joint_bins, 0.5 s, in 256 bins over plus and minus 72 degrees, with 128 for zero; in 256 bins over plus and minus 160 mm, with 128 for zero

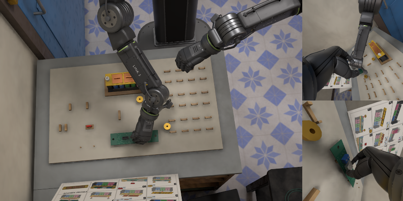R joints 47 9 -65 40 -5 -58 45, 640 -208 35, 0 -57 -82, 100 0 0, 10, tips 13 23 104, 13 55 105, 5 36 60, -9 34 53, -18 33 48. L joints 74 35 -84 106 80 -45 -14, 484 -21 283, 12 -13 -98, -16 98 -15, 13, tips 12 -21 105, 13 -57 105, 6 -37 62, -8 -34 55, -18 -32 50. Torso joints 922. Base. Camera 961 -103 1364, -32 -3 -95, 7 100 -6

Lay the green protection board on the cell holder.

128 132 129 138 129 122 125 0 128 128 128 128 128 128 128 128 125 128 128 126 128 128 126 128 128 128 128 128 128 128 42 128 128 128 128 128 128 128 128 128 128 128 128 128 128 128 128 128 128 128
